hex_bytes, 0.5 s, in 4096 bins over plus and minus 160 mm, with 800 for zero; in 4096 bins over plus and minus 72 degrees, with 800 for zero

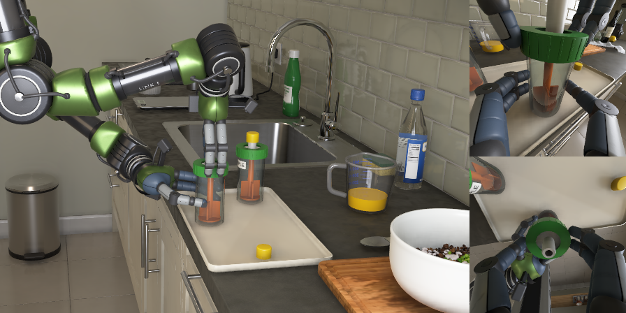R -32 374 1264, 0 100 -1, 18 -1 -98, 64, tips 0 -41 146, 12 40 147, -12 40 147. L -38 446 1265, 91 17 -37, -38 0 -93, 50, tips 0 33 145, 12 -34 146, -12 -34 146. Camera 501, 1 27 96, 100 -4 0

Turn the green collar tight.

7FD7F98027FE8067BAA6A8009AC76F8006BC7B48006BE7B2800800800800800800B71800800800800800800800800800
